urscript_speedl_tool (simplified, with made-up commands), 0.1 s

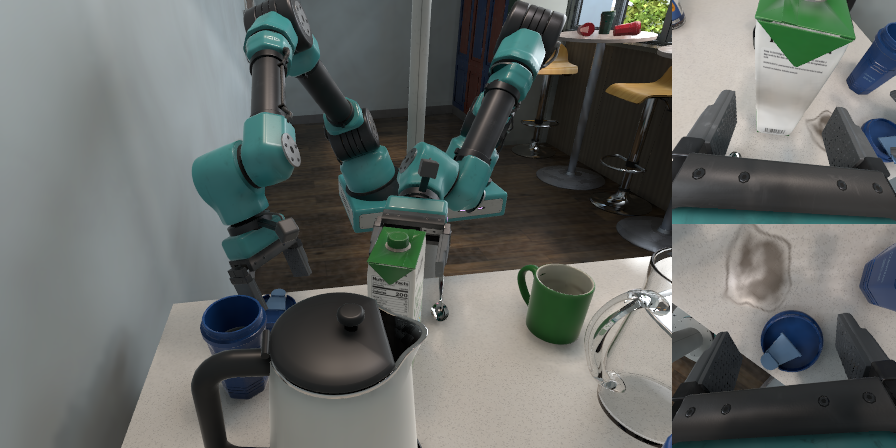R -109 406 542, 33 91 -24, -59 0 -81, 94. L 89 355 527, -29 37 -88, -95 0 32, 86. Camera 479, -2 48 88, 100 5 0

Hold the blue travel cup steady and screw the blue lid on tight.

right: speedl(in_tool([-0.046, 0.011, 0.043, -0.01, 0.02, 0.02]), a=5)
right: rq_move(0)
left: speedl(in_tool([0.000, 0.000, 0.000, 0.00, 0.00, 0.00]), a=5)
left: rq_move(22)
